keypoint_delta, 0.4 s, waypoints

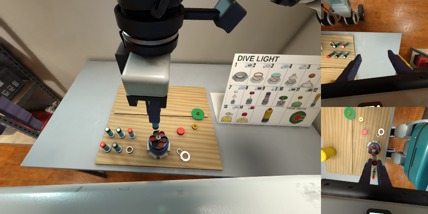R -13 244 153, -1 100 1, -7 1 -100, 17. L -381 299 145, 0 100 0, -99 0 -12, 86. Base. Head -2 55. Camera 1324, 0 82 57, 100 0 0

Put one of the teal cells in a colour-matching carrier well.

R525533504502500493503500505 L500500500500500500500500500 B500500500 E501500
